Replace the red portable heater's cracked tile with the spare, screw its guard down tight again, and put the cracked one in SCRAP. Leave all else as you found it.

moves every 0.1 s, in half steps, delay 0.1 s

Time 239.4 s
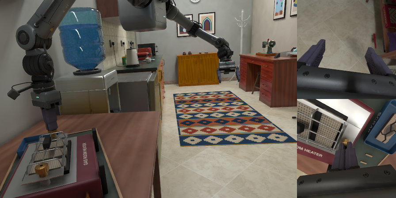C514 R413563415500600500424500565006e464438414 L614561552490567427401503516094e586479661

R502512500500610500500
R500512500500610500500
R500512500500612500500
R500512500500612500500
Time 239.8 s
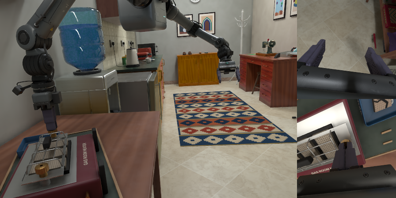C514 R413563414500600500496500600006e463438415 L615561552490567427401503516094e586479661

R500512502500610500500
R502512502500610500500
R502512502500610500500
R502512502500612500500
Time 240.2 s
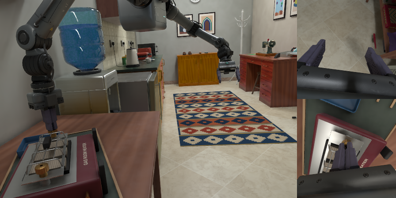C514 R413563415500600500578500563006e463437415 L614561552490567427401503516094e586479661

R502512502500610500500
R502512502500602500500
R502512502500566500500
hold
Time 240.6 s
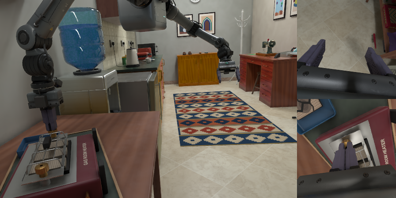C514 R413563415500600500600500499006e462437415 L614561552490567427401503516094e586479661

hold
hold
R502504502
R502498500500492500500
R500496500500452500500
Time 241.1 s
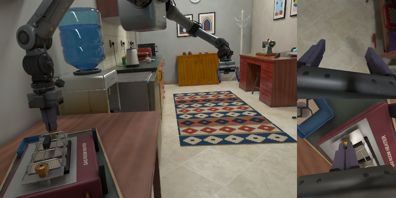C514 R413563415500600500600500500006e463437415 L614561552490567427401503516094e586479661

R500496500500406500500
R500498500500386500500
R500500500500382500500
R500500500500382500500
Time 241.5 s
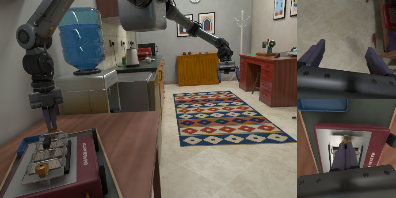C514 R413562415500600500570500571006e463437415 L615560552490567427401503516094e586479661

R500500500500382500500
R500502500500382500500
R500500500500382500500
R500500500500382500500
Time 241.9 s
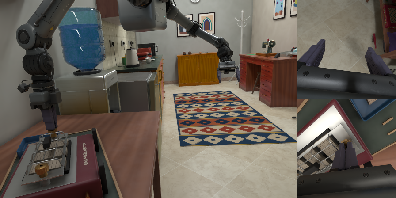C514 R413562415500600500500500600006e463437415 L615560552490567427401503516094e586479661

R500500498500382500500
R500500500500382500500
R500500500500382500500
R500500500500382500500
